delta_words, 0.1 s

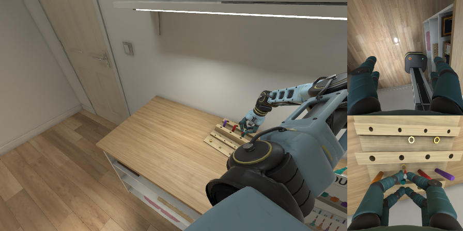R 406 555 513, -10 99 9, -72 -13 68, 1, tips 19 -8 130, 19 9 130, -19 5 130, -19 -5 130. L -477 292 80, 0 100 0, 70 0 72, 112, tips 19 66 131, 19 -66 131, -19 -66 131, -19 66 131. Base. Head -46 41. Camera 633, 0 66 75, 100 0 0

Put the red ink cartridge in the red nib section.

R up 47 tipaway 0 close 1t500511495i500480489m500482490r500518490 L right 0 E500500
